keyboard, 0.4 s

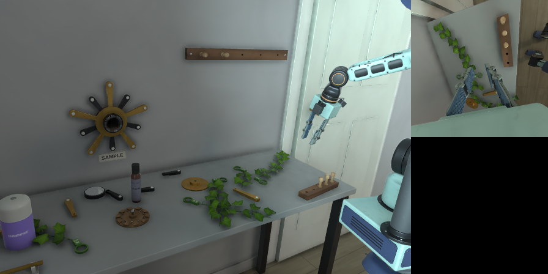R 461 398 1232, -15 95 28, 57 32 -75, 34. Base. Camera 635, 2 32 95, 100 -5 0

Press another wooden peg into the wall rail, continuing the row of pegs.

> d52 f72 s26 k12 l7
